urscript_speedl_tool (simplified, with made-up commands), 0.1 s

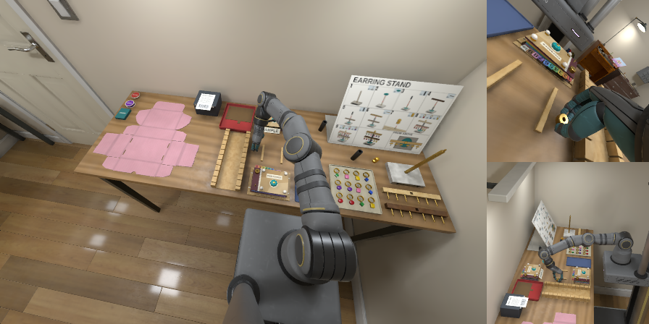R 66 687 481, 0 100 0, -40 0 -92, 14, tips 13 24 104, 18 52 105, 3 50 105. Base. Head 9 60. Camera 709, 0 86 50, 100 0 0

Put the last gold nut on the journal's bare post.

speedl(in_tool([0.014, 0.064, -0.144, -0.04, 0.01, -0.52]), a=5)
rq_move(255)
set_thumb([0.000, 0.000, 0.000])
set_index([0.000, 0.000, 0.000])
set_middle([0.000, 0.000, 0.000])
set_base([0.000, 0.000, 0.00])
set_head([0.00, 0.00])
